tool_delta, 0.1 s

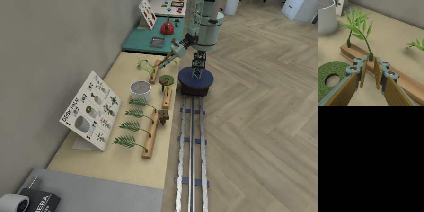R 29 770 1221, -75 59 -31, -36 2 93, 18. Base. Camera 1583, 1 72 69, 100 -2 0

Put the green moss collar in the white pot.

R499500489499500500500 B500500500
